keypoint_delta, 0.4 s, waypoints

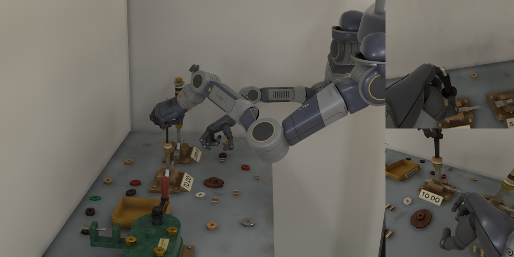R 91 703 1697, -1 87 -50, -100 1 4, 25, tips 16 19 107, 16 74 107, 6 44 74, -10 41 66, -21 39 59. L -78 575 1607, -3 87 50, 100 0 5, 13, tips 17 -27 107, 17 -65 108, 6 -45 63, -10 -43 56, -22 -41 51. Base. Camera 782, 0 34 94, 100 -1 0

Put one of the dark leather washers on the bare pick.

R501500499494500501503499501t500500501i500500500m500499499r500500499l500500500 L501553500485501500511500501t500495497i501508497m500500500r500500500l501501501 B501500500
